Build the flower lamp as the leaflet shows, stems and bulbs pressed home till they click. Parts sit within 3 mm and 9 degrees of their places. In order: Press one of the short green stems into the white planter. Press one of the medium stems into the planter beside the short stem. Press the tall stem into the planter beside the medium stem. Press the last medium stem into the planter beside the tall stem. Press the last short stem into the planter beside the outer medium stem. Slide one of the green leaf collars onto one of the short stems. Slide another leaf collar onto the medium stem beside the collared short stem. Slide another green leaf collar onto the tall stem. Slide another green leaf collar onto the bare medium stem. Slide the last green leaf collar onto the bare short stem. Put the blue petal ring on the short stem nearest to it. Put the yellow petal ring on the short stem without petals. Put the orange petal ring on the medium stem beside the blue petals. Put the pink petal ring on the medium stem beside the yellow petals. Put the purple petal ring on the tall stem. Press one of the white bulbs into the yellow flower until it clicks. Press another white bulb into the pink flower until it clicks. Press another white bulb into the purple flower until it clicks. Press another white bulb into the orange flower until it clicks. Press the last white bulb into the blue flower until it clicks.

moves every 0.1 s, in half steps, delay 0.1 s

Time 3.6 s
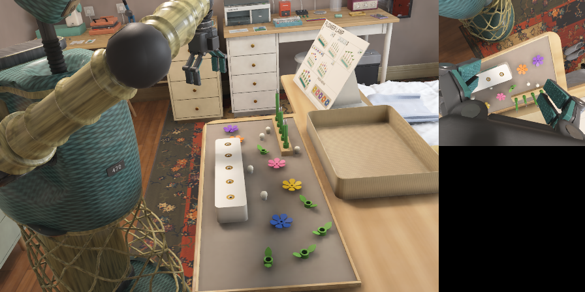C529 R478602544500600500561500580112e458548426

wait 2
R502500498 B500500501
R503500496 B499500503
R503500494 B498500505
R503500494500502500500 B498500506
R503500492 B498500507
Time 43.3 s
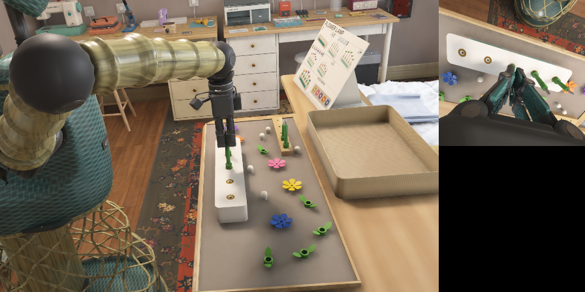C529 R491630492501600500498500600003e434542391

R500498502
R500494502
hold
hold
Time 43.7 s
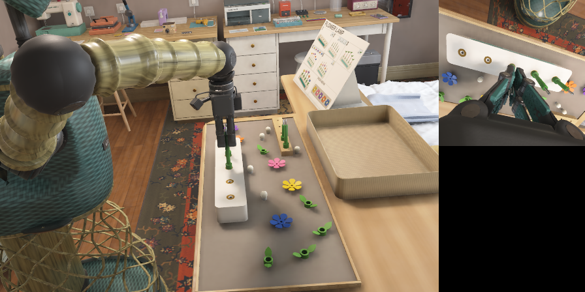C529 R491630492500600500498500600003e434543391

R500498502
R500500502500500500519
R500502502
hold
hold
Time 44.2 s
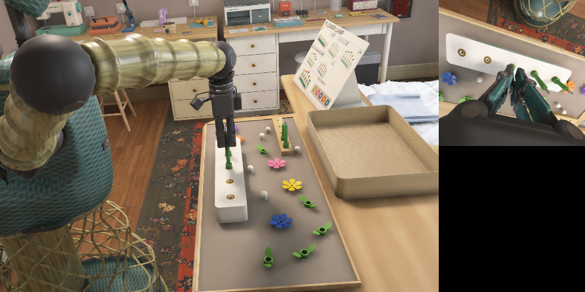C529 R491630493500600500498500600018e434543391

hold
hold
hold
R500466500
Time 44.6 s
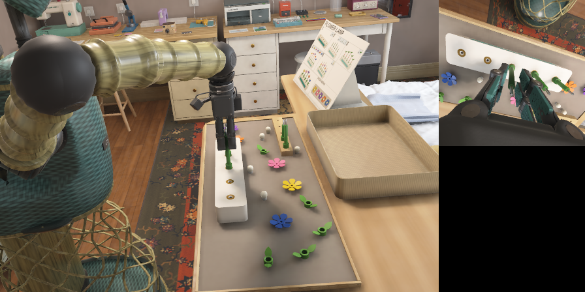C529 R491630492500600500498500600025e434543391

R502430502
R514410514
R532414529
R559444548
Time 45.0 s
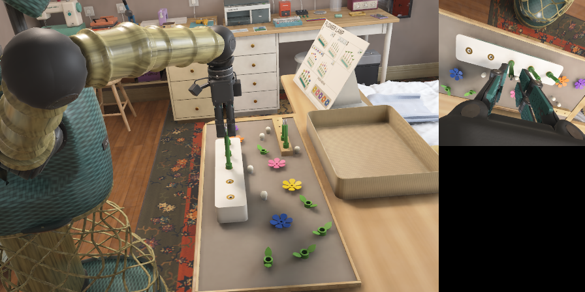C529 R492618493500600500498500600025e432539392

R579480563e556480578
R588508569e567490586
R588520571
R586524568
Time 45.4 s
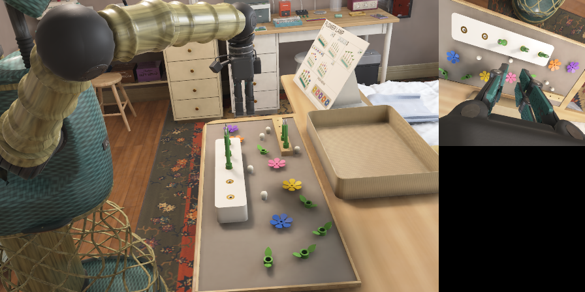C529 R507611505499600500498500600025e442535407

R586526568
R584532568
R581538566
R564546553
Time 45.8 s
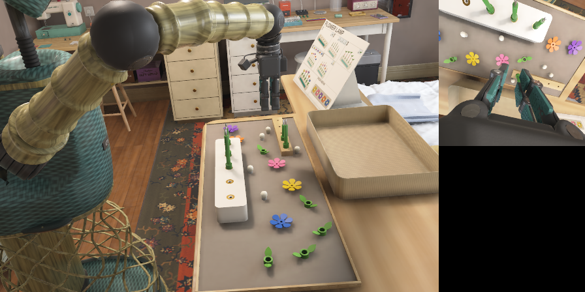C529 R526616520499600500498500600025e456539424

R547550538e535522546
R527544521
R513532510
R504518503
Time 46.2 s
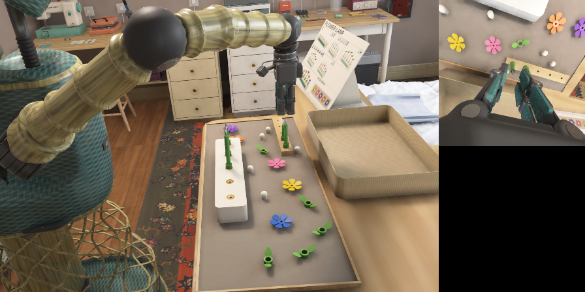C529 R536626529499600500498500600025e465544436

R500508500
hold
hold
hold
